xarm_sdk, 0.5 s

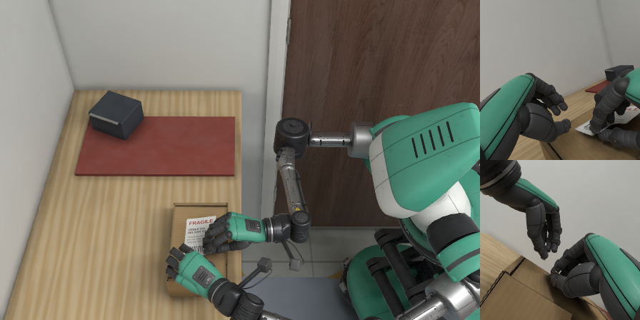R 757 -3 920, 80 -12 -58, 58 -9 81, 0, tips 15 40 124, 21 52 125, 4 51 125, -12 49 122, -28 49 109. L 814 15 944, 16 -74 -66, -60 45 -66, 13, tips 15 -33 125, 21 -61 125, 4 -60 126, -13 -61 122, -28 -63 109. Base. Camera 885 689 2024, -19 -64 -75, -96 28 0
right.set_servo_cartesian([756.7, -3.3, 919.9, 125.7, -0.1, 81.5])
right.set_gripper_position(0)
right.move_thumb(15.1, 40.4, 124.2)
right.move_index(20.7, 52.2, 125.4)
right.move_middle(3.8, 50.9, 125.3)
right.move_ring(-12.3, 48.7, 121.6)
right.move_little(-28.0, 48.9, 109.2)
left.set_servo_cartesian([813.6, 14.6, 943.8, -134.9, -21.7, -147.2])
left.set_gripper_position(115)
left.move_thumb(14.8, -32.6, 124.7)
left.move_index(20.9, -60.7, 125.4)
left.move_middle(4.5, -60.3, 125.8)
left.move_ring(-12.6, -61.4, 121.6)
left.move_little(-28.0, -63.1, 109.4)
base.move(0.0, 0.0, 0.0)

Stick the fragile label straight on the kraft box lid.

right.set_servo_cartesian([756.9, -3.5, 919.8, 125.7, -0.1, 81.5])
right.move_thumb(17.6, 50.6, 121.0)
right.move_index(20.2, 45.0, 122.6)
right.move_middle(3.7, 49.4, 124.7)
right.move_ring(-12.1, 47.2, 120.8)
right.move_little(-27.9, 48.9, 109.2)
left.set_servo_cartesian([813.9, -21.1, 921.2, -131.9, -21.6, -150.3])
left.set_gripper_position(114)
left.move_thumb(14.8, -32.9, 124.6)
left.move_index(20.9, -60.3, 125.6)
base.move(0.1, 0.0, 0.0)
